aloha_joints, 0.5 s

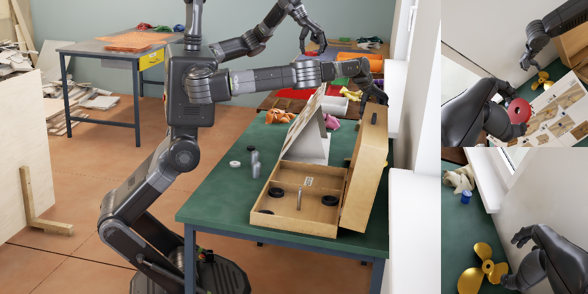R joints 103 13 -105 54 88 -53 31, 689 -60 999, 0 0 -100, 97 26 0, 61, tips 15 9 124, 24 85 126, 6 85 125, -10 40 66, -22 40 60. L joints 99 33 -50 95 78 -101 31, 493 124 1211, -1 -1 -100, -89 46 0, 45, tips 16 -17 124, 25 -77 125, 5 -76 125, -10 -43 56, -22 -42 50. Torso joints 283. Base. Camera -137 -1770 1556, 13 92 -36, 99 -14 2
[1.722, 0.568, -0.881, 1.660, 1.354, -1.766, 0.534, 0.46, 0.016, -0.017, 0.124, 0.025, -0.077, 0.125, 0.005, -0.076, 0.125, -0.010, -0.043, 0.056, -0.022, -0.042, 0.050, 1.796, 0.227, -1.834, 0.944, 1.527, -0.917, 0.540, 0.64, 0.015, 0.009, 0.124, 0.024, 0.085, 0.126, 0.006, 0.085, 0.125, -0.010, 0.040, 0.066, -0.022, 0.040, 0.060, 0.283, 0.000, 0.000, 0.000]

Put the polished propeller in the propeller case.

[1.727, 0.566, -0.880, 1.657, 1.355, -1.768, 0.534, 0.31, 0.017, -0.031, 0.122, 0.024, -0.069, 0.124, 0.005, -0.070, 0.124, -0.010, -0.044, 0.055, -0.022, -0.042, 0.050, 1.790, 0.214, -1.881, 0.933, 1.546, -0.874, 0.548, 0.64, 0.015, 0.008, 0.124, 0.024, 0.084, 0.126, 0.006, 0.085, 0.125, -0.010, 0.040, 0.066, -0.021, 0.040, 0.060, 0.281, 0.000, 0.000, 0.000]
